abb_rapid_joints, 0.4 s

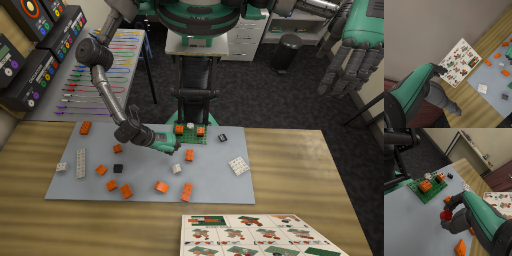R joints 51 35 -60 78 93 -74 -75, 465 -105 80, 1 -1 -100, -24 97 -1, 25, tips 15 27 124, 23 66 125, 6 67 126, -10 41 57, -21 41 52. L joints 80 61 -37 109 79 -99 25, 458 261 486, 0 0 -100, -97 25 0, 96, tips 15 12 123, 21 -106 124, 4 -106 125, -13 -107 122, -28 -104 102. Torso joints 345. Base. Camera 773 -18 739, -53 1 -85, -3 100 3
T_ROB_R: MoveAbsJ [51.0,35.3,-59.9,78.2,92.5,-74.4,-75.3], vmax, fine, tool0;
T_ROB_R: g_MoveTo 25.0;
T_ROB_R: Set_thumb [15.2,26.5,124.1];
T_ROB_R: Set_index [23.3,66.0,125.3];
T_ROB_R: Set_middle [5.8,67.2,125.5];
T_ROB_R: Set_ring [-9.8,41.0,57.0];
T_ROB_R: Set_little [-21.5,40.7,51.7];
T_ROB_L: MoveAbsJ [80.4,60.6,-37.4,109.0,79.4,-99.3,25.5], vmax, fine, tool0;
T_ROB_L: g_MoveTo 96.0;
T_ROB_L: Set_thumb [15.1,12.0,123.1];
T_ROB_L: Set_index [21.1,-105.7,124.2];
T_ROB_L: Set_middle [4.0,-106.2,125.3];
T_ROB_L: Set_ring [-12.5,-106.9,121.6];
T_ROB_L: Set_little [-28.1,-104.4,102.2];
Set_torso [344.8];
Set_base [0.0,0.0,0.0];

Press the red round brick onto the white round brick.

T_ROB_R: MoveAbsJ [53.2,32.9,-64.4,81.6,94.5,-81.9,-84.1], vmax, fine, tool0;
T_ROB_R: g_MoveTo 10.1;
T_ROB_R: Set_thumb [15.4,35.3,122.3];
T_ROB_R: Set_index [23.3,61.9,124.3];
T_ROB_R: Set_middle [6.0,62.1,123.5];
T_ROB_R: Set_ring [-10.7,43.4,55.6];
T_ROB_R: Set_little [-21.1,40.6,51.8];
T_ROB_L: MoveAbsJ [80.5,60.6,-37.4,108.9,79.5,-99.3,25.4], vmax, fine, tool0;
